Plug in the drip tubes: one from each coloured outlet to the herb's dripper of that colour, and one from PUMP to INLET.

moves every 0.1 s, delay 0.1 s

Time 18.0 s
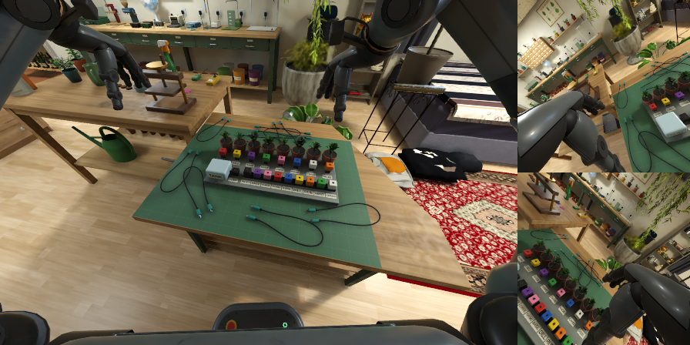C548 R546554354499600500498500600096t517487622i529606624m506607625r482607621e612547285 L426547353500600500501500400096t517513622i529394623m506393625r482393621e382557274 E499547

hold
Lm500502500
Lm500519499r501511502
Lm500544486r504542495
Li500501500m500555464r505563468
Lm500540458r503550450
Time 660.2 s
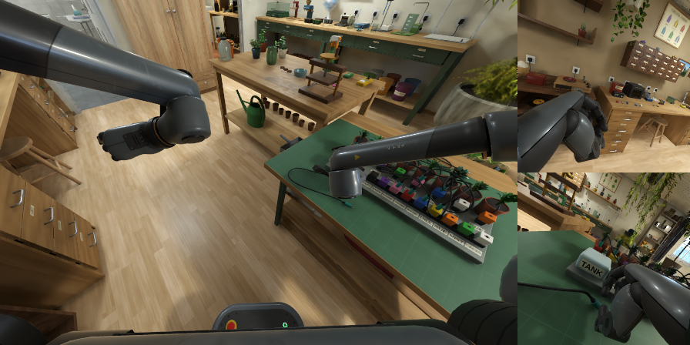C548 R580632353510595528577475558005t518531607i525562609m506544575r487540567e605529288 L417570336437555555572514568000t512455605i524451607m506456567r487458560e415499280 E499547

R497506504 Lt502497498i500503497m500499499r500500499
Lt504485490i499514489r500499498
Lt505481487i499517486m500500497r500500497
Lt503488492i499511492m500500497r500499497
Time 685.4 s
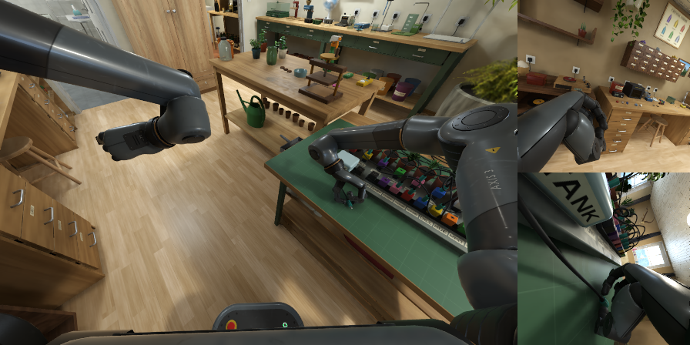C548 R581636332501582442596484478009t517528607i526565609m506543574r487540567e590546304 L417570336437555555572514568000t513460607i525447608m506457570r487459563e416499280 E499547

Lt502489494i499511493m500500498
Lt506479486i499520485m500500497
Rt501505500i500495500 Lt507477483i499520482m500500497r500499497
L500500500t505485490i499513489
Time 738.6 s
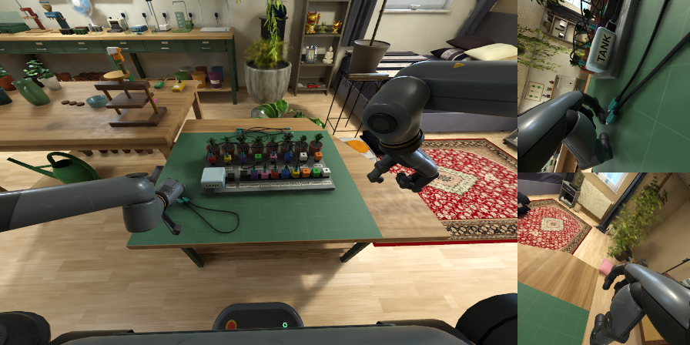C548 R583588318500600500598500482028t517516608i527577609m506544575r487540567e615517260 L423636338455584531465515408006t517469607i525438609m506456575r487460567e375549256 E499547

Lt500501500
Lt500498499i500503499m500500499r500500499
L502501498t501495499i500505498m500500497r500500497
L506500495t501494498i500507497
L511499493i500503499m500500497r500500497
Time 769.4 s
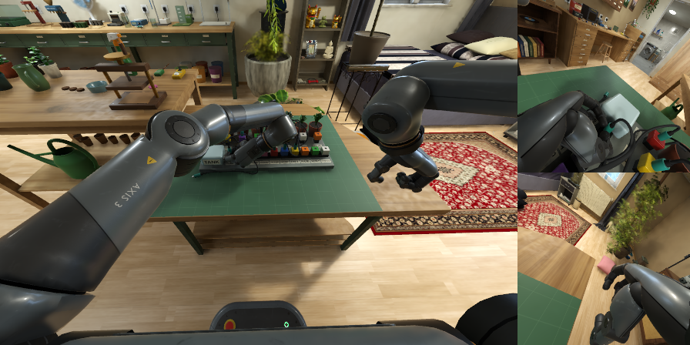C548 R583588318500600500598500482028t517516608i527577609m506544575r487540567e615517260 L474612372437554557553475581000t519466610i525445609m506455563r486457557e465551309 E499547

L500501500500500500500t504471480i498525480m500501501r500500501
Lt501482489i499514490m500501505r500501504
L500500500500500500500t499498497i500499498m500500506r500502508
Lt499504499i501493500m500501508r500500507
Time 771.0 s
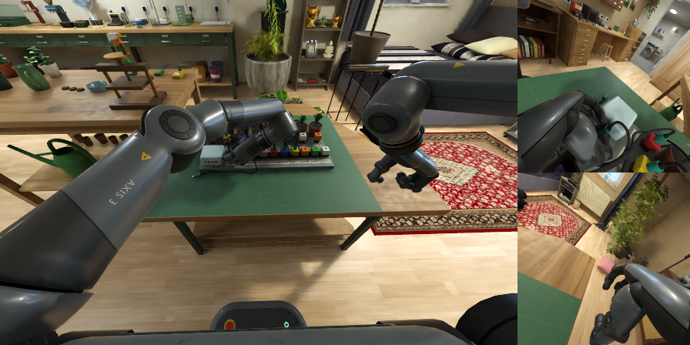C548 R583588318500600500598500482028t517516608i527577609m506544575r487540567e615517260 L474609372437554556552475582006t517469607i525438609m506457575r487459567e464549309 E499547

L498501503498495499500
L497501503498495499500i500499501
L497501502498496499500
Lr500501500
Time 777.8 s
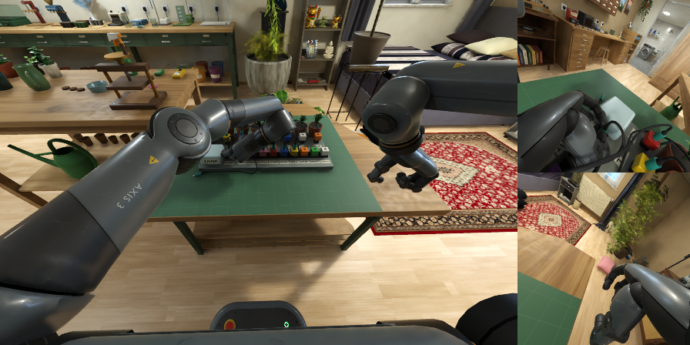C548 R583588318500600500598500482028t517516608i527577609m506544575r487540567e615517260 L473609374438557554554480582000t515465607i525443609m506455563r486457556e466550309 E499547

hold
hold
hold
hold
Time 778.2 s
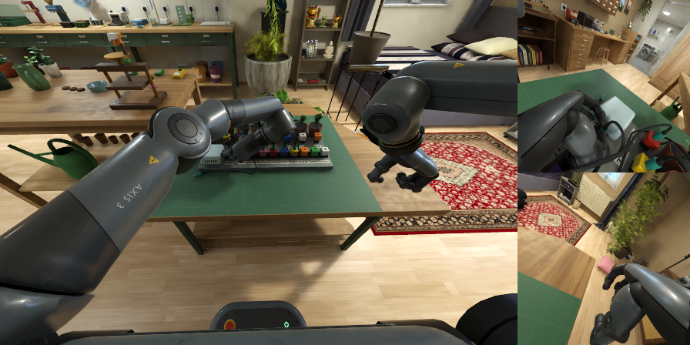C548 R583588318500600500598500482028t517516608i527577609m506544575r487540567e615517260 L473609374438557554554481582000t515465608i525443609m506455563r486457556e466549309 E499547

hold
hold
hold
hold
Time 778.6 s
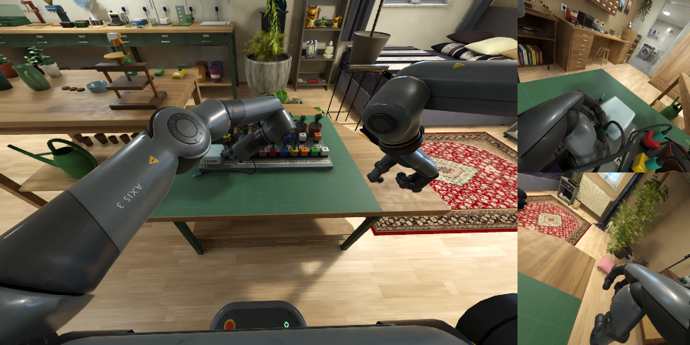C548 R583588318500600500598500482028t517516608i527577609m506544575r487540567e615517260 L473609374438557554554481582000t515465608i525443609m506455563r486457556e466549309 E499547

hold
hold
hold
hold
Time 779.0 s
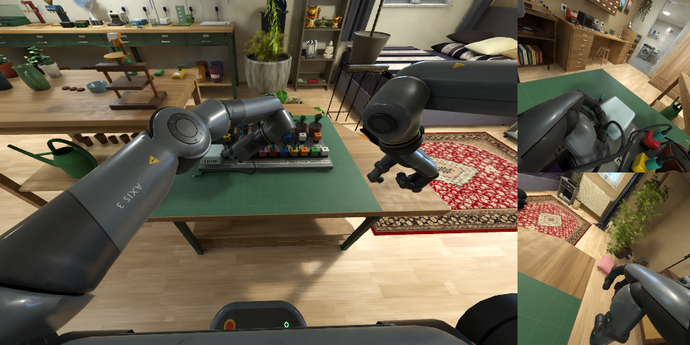C548 R583588318500600500598500482028t517516608i527577609m506544575r487540567e615517260 L473609374438557554554481582000t515465608i525443609m506455563r486457556e466549309 E499547

hold
hold
hold
hold
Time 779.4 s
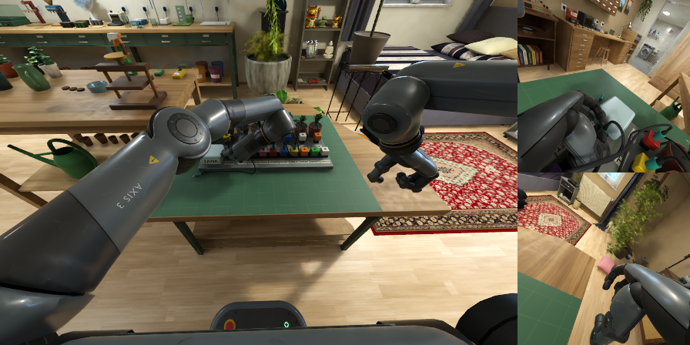C548 R583588318500600500598500482028t517516608i527577609m506544575r487540567e615517260 L473609374438557554554481582000t515465608i525443609m506455563r486457556e466549309 E499547

Lt505482490i499517489m500501501r500500501
Lt507473482i498524481
Lt508472481i498525479
L501504499t508472481
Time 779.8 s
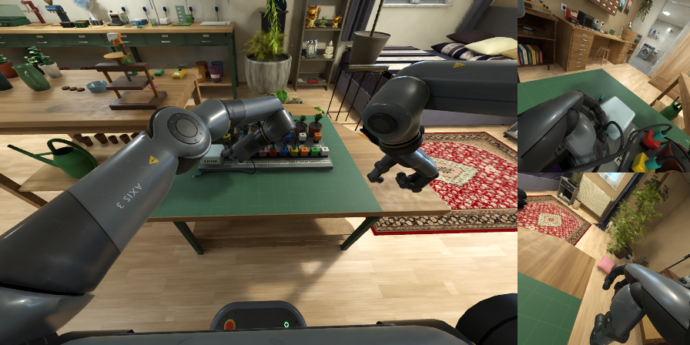C548 R583588318500600500598500482028t517516608i527577609m506544575r487540567e615517260 L473609374438557554554480582000t514464607i525444609m506456564r486457557e466549308 E499547

L501508498t509472481i498526478m500499499
L501511498r500500499
L501514498
L502516498
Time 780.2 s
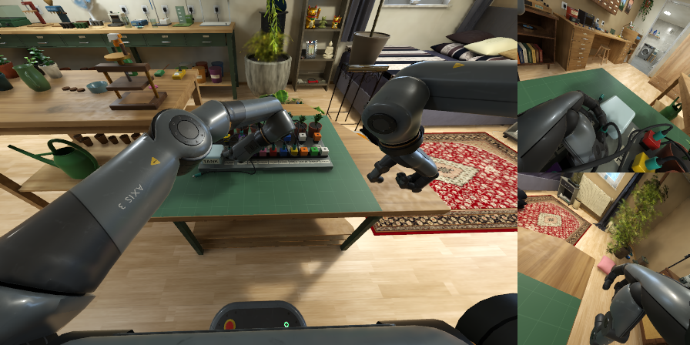C548 R583588318500600500598500482028t517516608i527577609m506544575r487540567e615517260 L473610374438556555554479582000t513464607i525444609m506455563r486457556e466551309 E499547

L502517497
hold
L501515498
hold
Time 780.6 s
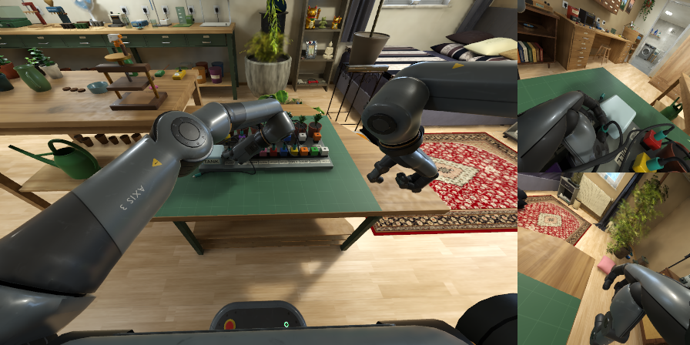C548 R583588318500600500598500482028t517516608i527577609m506544575r487540567e615517261 L473611374438556555553479582000t514464607i525445610m506455563r486457556e466551309 E499547

hold
L501507500499501500500t509471481
L500501501500500500500t508475485i499521483m500501502r500500502
L500499501t505489494i499509493m500501506r500501505
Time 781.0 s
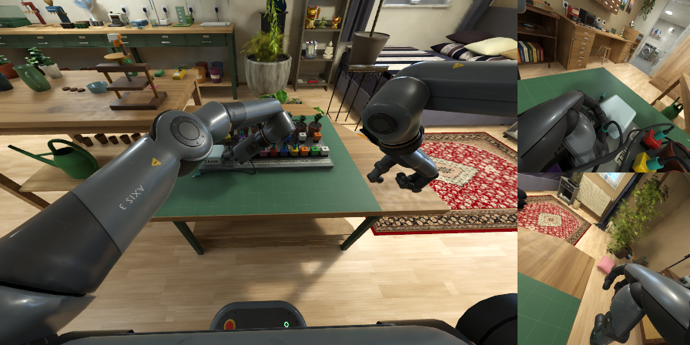C548 R583588318500600500598500482028t517516608i527577609m506544575r487540567e615517260 L473610374438556555553478582000t514464608i525444610m506455564r486457557e466550309 E499547

L500499500500500500500t504502499i500497498m500501509r500502509
L501499499t504505500i501494499m500499507r500502508
L502498498t504506501i501494500m500500506
L505495495t503505501r500500503
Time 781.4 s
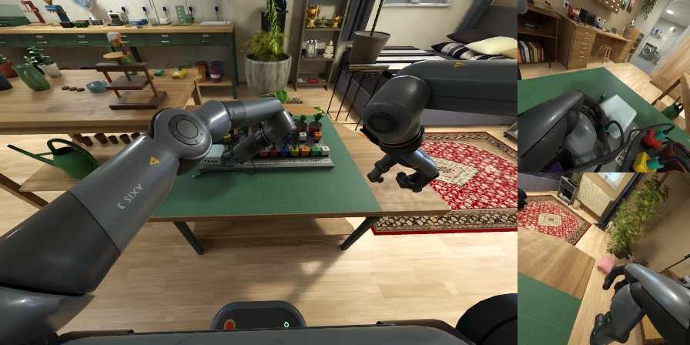C548 R583588318500600500598500482028t517516608i527577609m506544575r487540567e615517260 L474610373438556555553478582003t517467607i525440608m506455572r487460565e466550308 E499547

L508492492t500502500r500500501
L511487490t499500500
L513483489t499499500i500501500
L509488492
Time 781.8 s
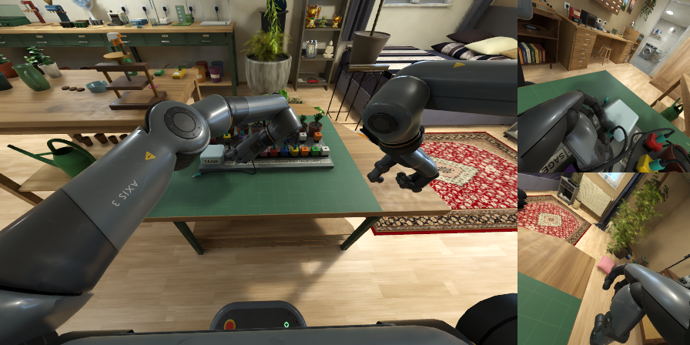C548 R583588318500600500598500482028t517516608i527577609m506544575r487540567e615517260 L478604369438556555553478582007t517470608i525438609m506456575r487460567e466545308 E499547

L503496497
hold
hold
hold
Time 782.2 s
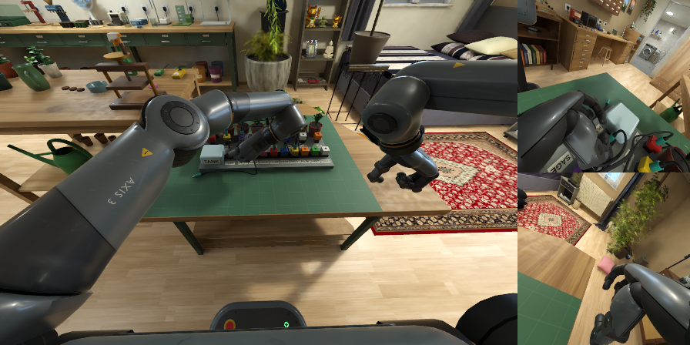C548 R583588318500600500598500482028t517516608i527577609m506544575r487540567e615517260 L479603368438556555553478582006t517469608i525438609m506456575r487460567e466545308 E499547

hold
L501500500
hold
hold
hold
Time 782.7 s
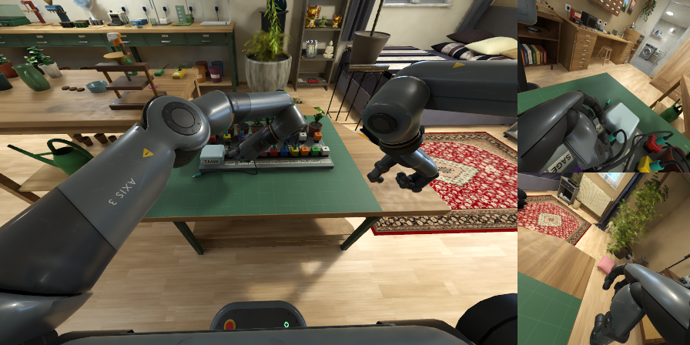C548 R583588318500600500598500482028t517516608i527577609m506544575r487540567e615517260 L479603369438556555553479582006t517469608i525438609m506456575r487460567e467545308 E499547

L497490499499504498500t500501500i500498500
L494482498497508497500e481471500
L492482496495512495500i500499500e477465499
L491489495493514494500t500501500e474468497
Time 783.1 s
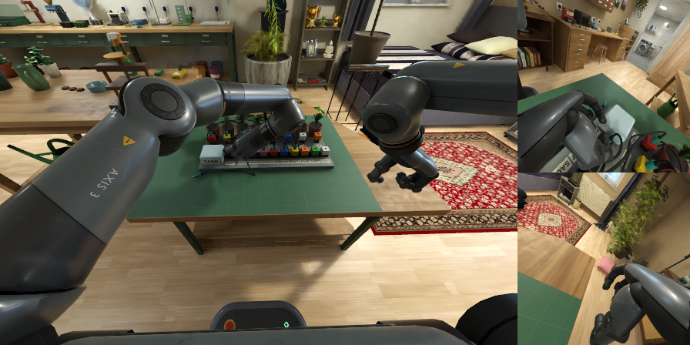C548 R583588318500600500598500482028t517516608i527577609m506544575r487540567e615517260 L478598368447561559561479577007t517470608i525437609m506456575r487460567e460535308 E499547

L489491496493515495500e471474497
L489492497493515495500e470479496
L490492496492515495500e472481495
L490492496492515496500
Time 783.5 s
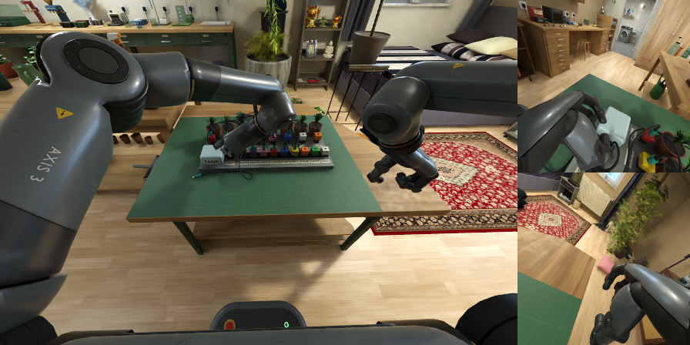C548 R583588318500600500598500482028t517516608i527577609m506544575r487540567e615517260 L474595366466571561575482563008t517470608i525437609m506456575r487460567e447525306 E499547

L490493496492516496500
L490495496491516497500
L489498496491515498500
L489500496491515498500
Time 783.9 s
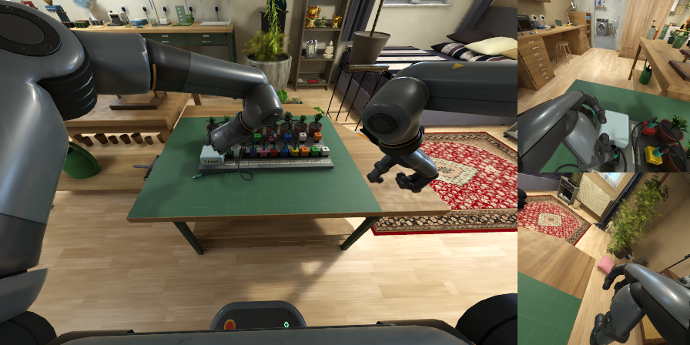C548 R583589318500600500598500482028t517516608i527577609m506544575r487540567e615517260 L470593364484581557588485545008t517471608i525437609m506456575r487460567e436519303 E499547

L490501496491515498500
L490501497492515499500
L490501497492515499500
L489501497491515500500
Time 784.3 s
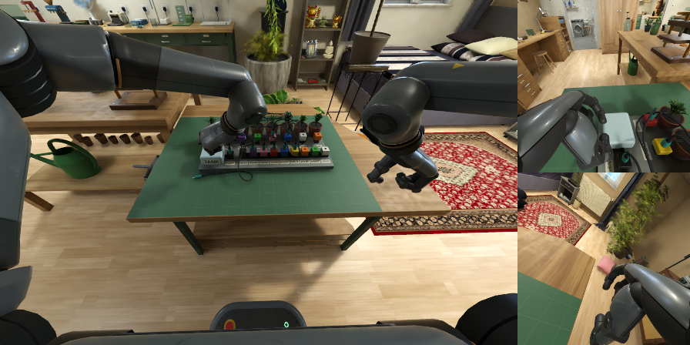C548 R583589318500600500598500482028t517516608i527577609m506544575r487540567e615517260 L466594362499588548596488526008t517471608i525437609m506456575r487460567e427517300 E499547

L489502497491515501500
L489502496491515501500
L490503496491515501500e482503493
L490503497491515502500
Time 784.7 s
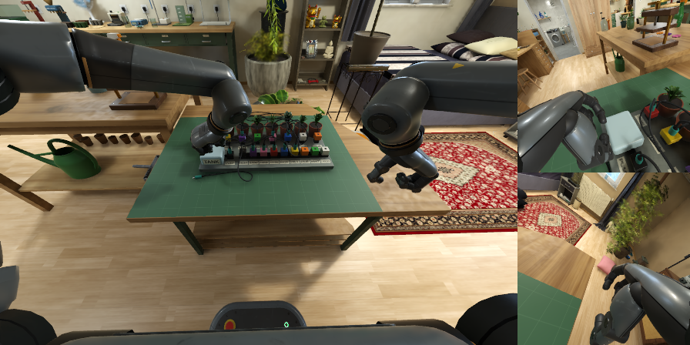C548 R583588318500600500598500482028t517516608i527577609m506544575r487540567e615517260 L462595360507593535599491504008t517471608i525437609m506456575r487460567e419517296 E499547

L490503497491516503500
L490504497491516503500
L490504497492515503500
L489504497492515504500
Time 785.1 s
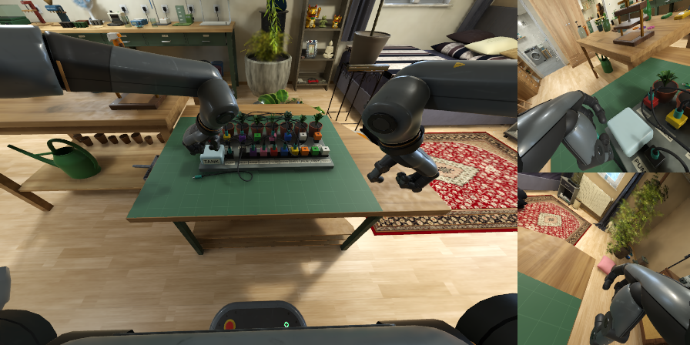C548 R583588318500600500598500482028t517516608i527577609m506544575r487540567e615517260 L457597359510597520598494482008t517471608i525437609m506456575r487460567e413517294 E499547

L490504496492515505500
L490505497493515505500
L490505497493516505500
L490505497493516506500
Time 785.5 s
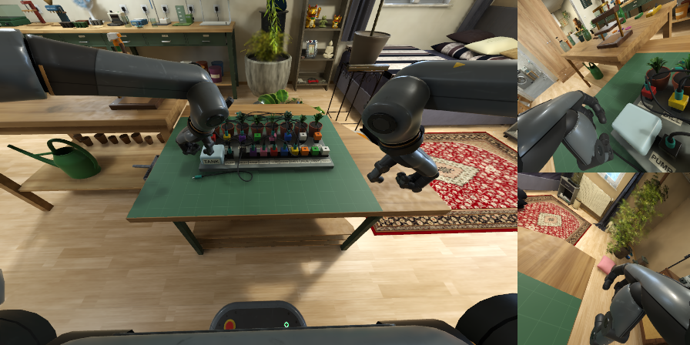C548 R583588318500600500598500482028t517516608i527577609m506544575r487540567e615517260 L453599357505600507591498459008t517471608i525437609m506456575r487460567e409517291 E499547

L491505497493515507500
L491505497494515507500
L491505497495515507500
L490506497495515507500
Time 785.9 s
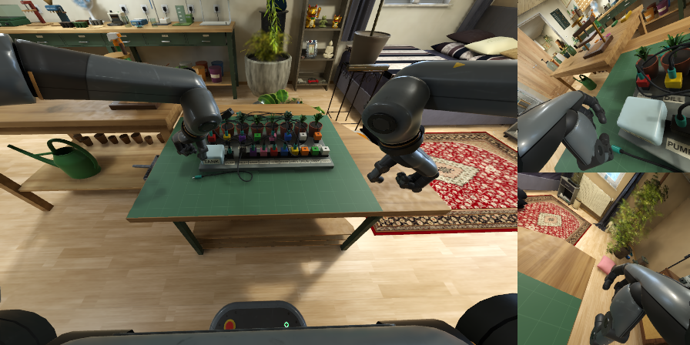C548 R583588318500600500598500482028t517516608i527577609m506544575r487540567e615517260 L449601355497600498581501441008t517471608i525437609m506456575r487460567e408517290 E499547

L490506497495515507500
L491506497495515508500
L493504497496513507500
L495504498498510505500
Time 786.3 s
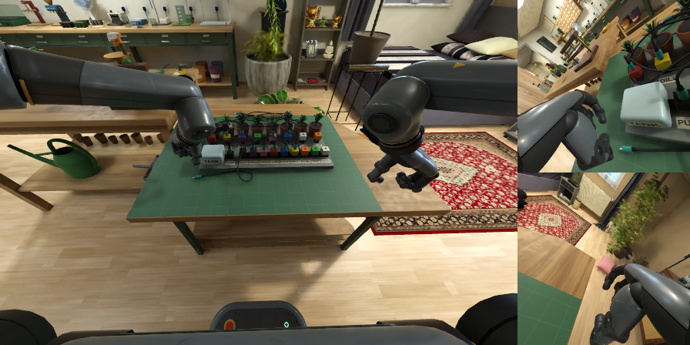C548 R583588318500600500598500482028t517516608i527577609m506544575r487540567e615517260 L444604354483598492564505423008t517471608i525437609m506456575r487460567e405517288 E499547

L497502499499505503500
hold
hold
L500505495501506500500e497497496
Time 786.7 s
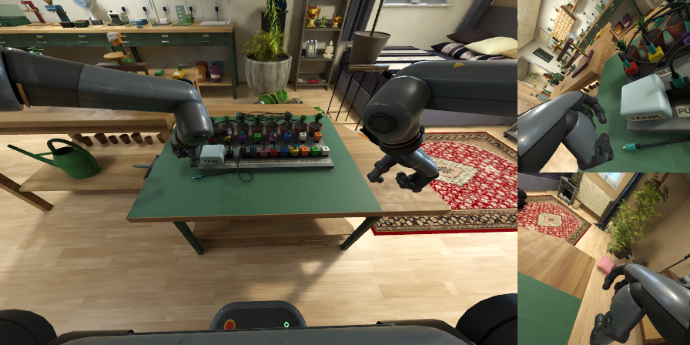C548 R583588318500600500598500482028t517516608i527577609m506544575r487540567e615517260 L443604353480598492560506420008t517471608i525437609m506456575r487460567e405517288 E499547

L501510491501512500500
L501512489500514500500
L500514490500513500500
L500521494
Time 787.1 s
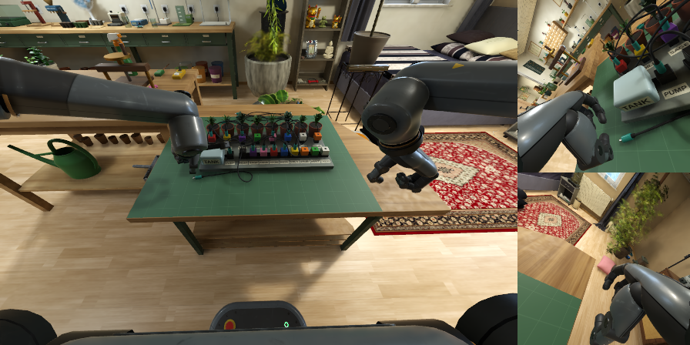C548 R583589318500600500598500482028t517516608i527577609m506544575r487540567e615517260 L444610350479598497544506410008t517471608i525437609m506456575r487460567e401518285 E499547

L500528498500502500500
L500526500
L500520501
L500514500
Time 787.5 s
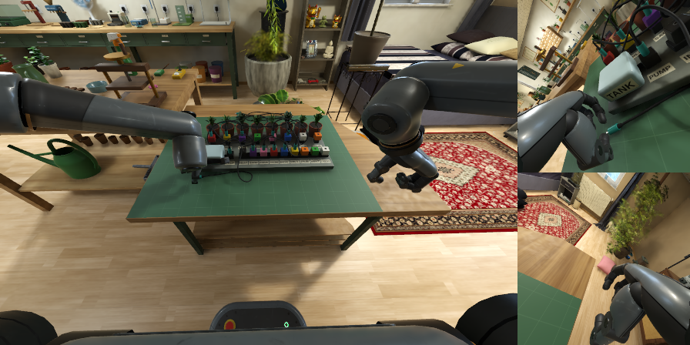C548 R583589318500600500598500482028t517516608i527577609m506544575r487540567e615517260 L444620349479598497542506409008t517471608i525437609m506456575r487460567e403522289 E499547

L500510499
L500505500
hold
hold
L502501501t500495500i499505500
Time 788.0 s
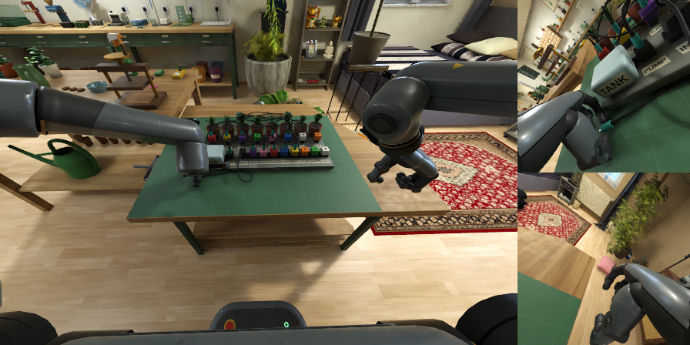C548 R583589318500600500598500482028t517516608i527577609m506544575r487540567e615517260 L444623349479598497542506409008t517470607i525437609m506456575r487460567e403523290 E499547

L503500501
Li499505500
Lt500498500i499505500
Lt501501499i500502499
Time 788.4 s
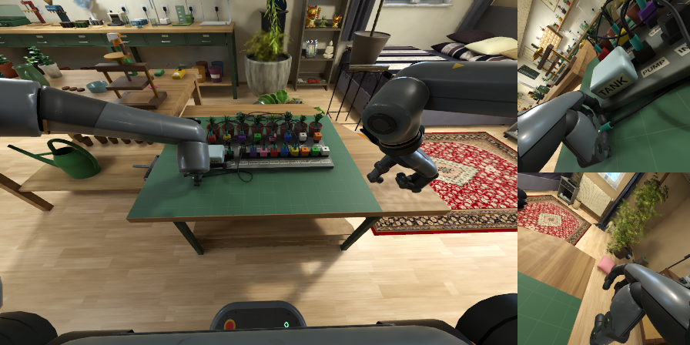C548 R583589318500600500598500482028t517516608i527577609m506544575r487540567e615517260 L444623349479598497542506410001t517466607i525441609m506456575r487460567e404523290 E499547

L501501499t501497498i500505497m500500498r500500498
Lt502492496i500508495m500500497r500500497
L501498498500499500500t501491496i499508495m500500497r500500497
L501496495500496500500t501490496i499509495m500500497r500500497
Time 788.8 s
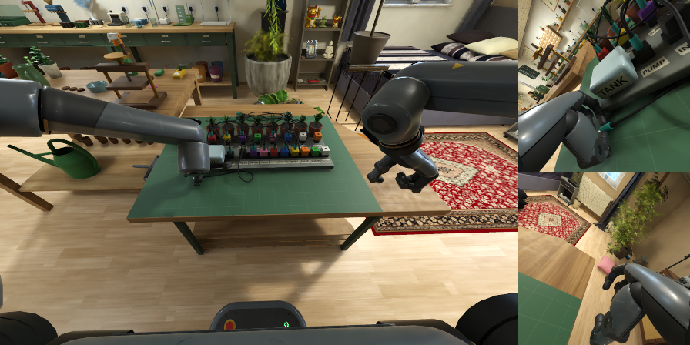C548 R583589318500600500598500482028t517516608i527577609m506544575r487540567e615517260 L444623349479598497542506410000t517466606i525443608m506456573r487460565e404523291 E499547

L503496490500492500500m500500497r500500497
L504498486500490500500t502495498i500507497m500500497r500500497
L504500484500489500500t502498500i500504499m500500497r500500497
L503501485500489500500i500504498m500500497r500500497
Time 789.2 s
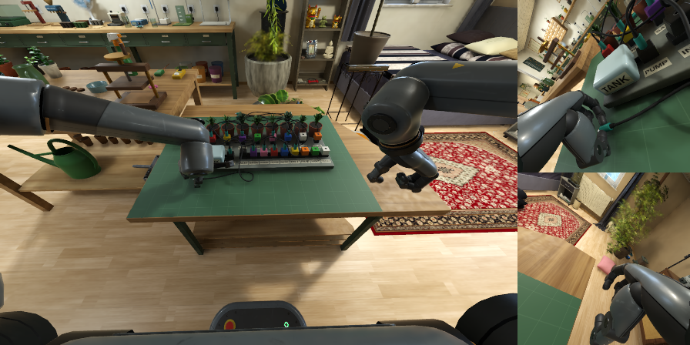C548 R583589318500600500598500482028t517516608i527577609m506544575r487540567e615517260 L446622344480598495553506416000t516465606i525443609m506456569r487460561e406523292 E499547

L503502488500492500500m500500497
L502502492500495500500m500500497r500499498
L501501496500497500500
Lm500499498r500499499
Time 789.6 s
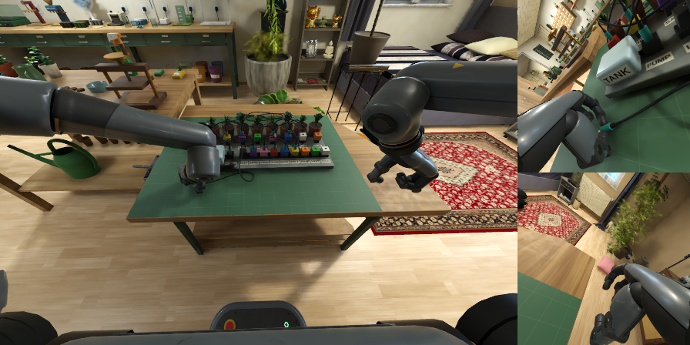C548 R583589318500600500598500482028t517516608i527577609m506544575r487540567e615517260 L447622340481598493562506422000t517466607i525443609m506456565r487459558e407523293 E499547

hold
Lr500499499
Lt501497499i500503499
Lt500499500i500501500
Lt500501500i500499500r500501501
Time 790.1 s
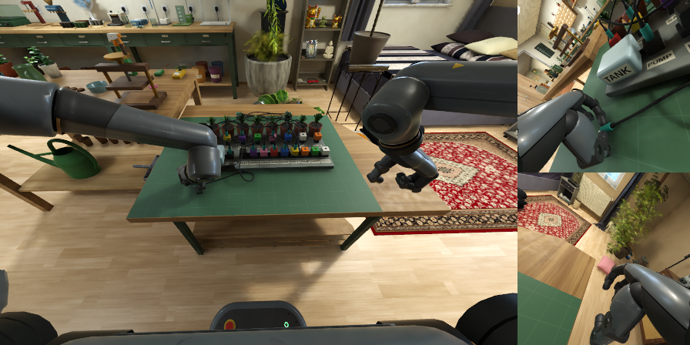C548 R583589318500600500598500482028t517516608i527577609m506544575r487540567e615517260 L447622340481598493562506422000t517466607i525443609m506455564r486458557e407523293 E499547

Lt500501500
Lt500502500i500498500
Lt500503500i500497500
Lt500505500i500494500m500501502r500500501
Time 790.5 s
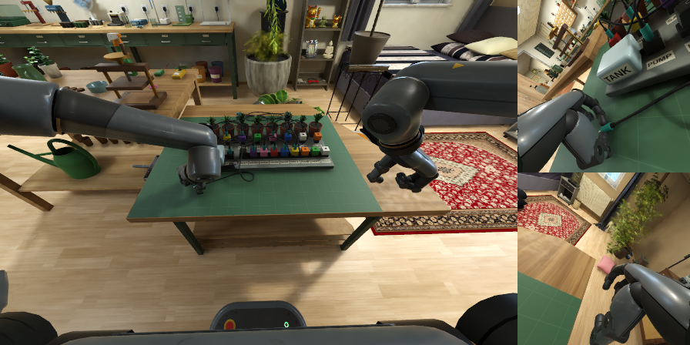C548 R583589318500600500598500482028t517516608i527577609m506544575r487540567e615517260 L447622340481598493562506422003t517468607i525441609m506455564r487459558e407523293 E499547

Lt500503500m500501505r500501505
Lm500500506r500501505
Lt501500500m500500506r500501506
Lm500500506r500500504
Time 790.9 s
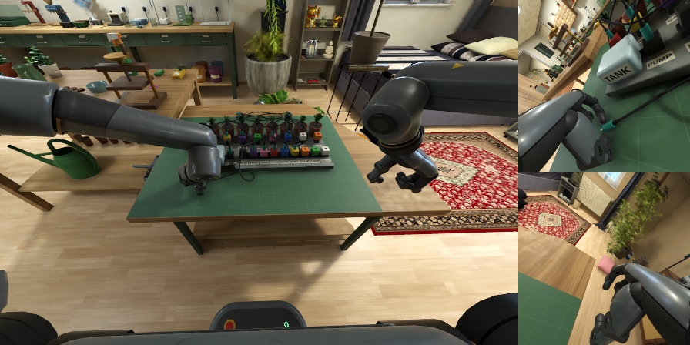C548 R583589318500600500598500482028t517516608i527577609m506544575r487540567e615517260 L447622340481598493562506422009t517471607i525436609m506456569r487460562e407523293 E499547

Lr500500503
L500500500499500501500m500500503r500500502
L501499501497498505500
L503499502495496510500
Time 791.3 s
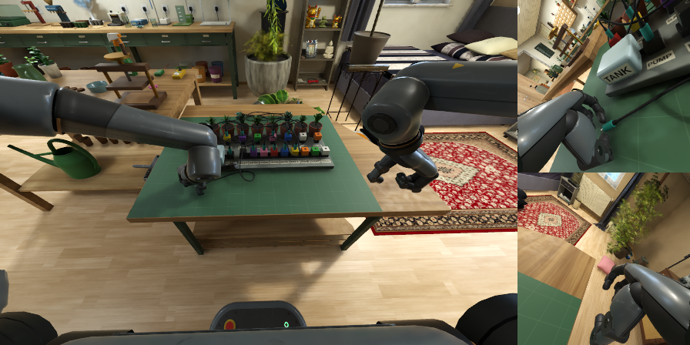C548 R583589318500600500598500482028t517516608i527577609m506544575r487540567e615517260 L447622340479597491563506422009t517471607i526436609m506456574r487460566e409523294 E499547

L505499502495497512500
L505499501494499512500
L504499501494500513500e527502513
L503500501494500513500e527503512
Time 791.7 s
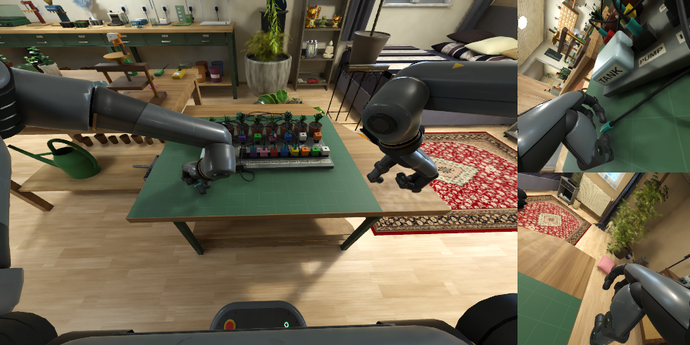C548 R583589318500600500598500482028t517516608i527577609m506544575r487540567e615517260 L448622340463591482564511424009t517471607i526436609m506456575r487460567e420525301 E499547

L504500502495500512500
L503500501495500510500
L501500500497500506500
hold
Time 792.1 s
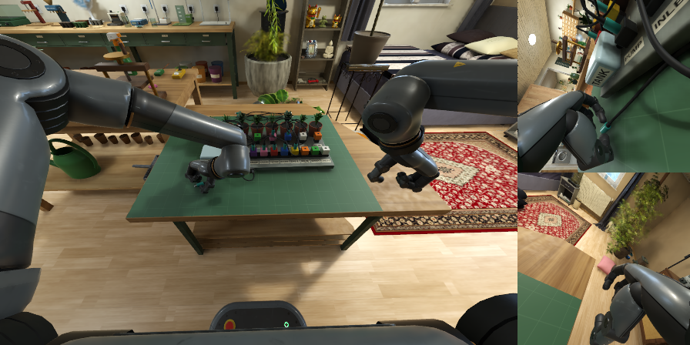C548 R583588318500600500598500482028t517516608i527577609m506544575r487540567e615517260 L449621340449582476561516423009t517471607i526436609m506456575r487460567e428526304 E499547

hold
hold
L498502502t500498500i500503500
L497503503t500496500i500505500
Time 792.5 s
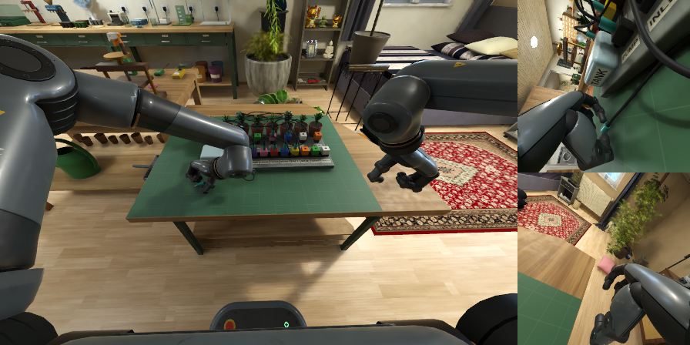C548 R583588318500600500598500482028t517516608i527577609m506544575r487540567e615517260 L448621341448582476561516423008t517471607i525437609m506456575r487460567e428527304 E499547

Lt500496500i500505500
L499502500i499505500
Lt500498500i500505500
Lt500498500i500505500
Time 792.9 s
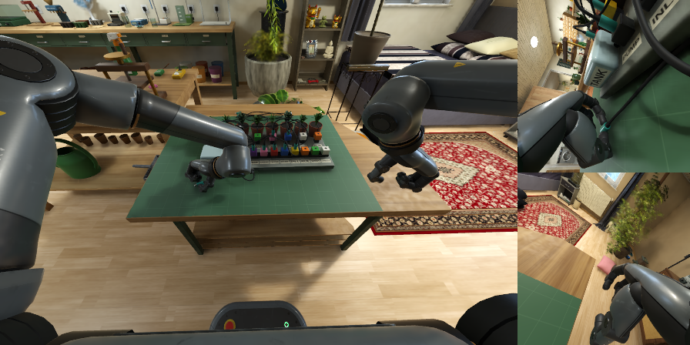C548 R583588318500600500598500482028t517516608i527577609m506544575r487540567e615517260 L448621341448582476561517423002t517467608i525442609m506456575r487460567e428527304 E499547

Lt500499499i500503499
L500502499t501493496i499508495m500500497r500500498
Lt502487493i499513492r500500497
Lt502486493i499514491m500500497r500500497
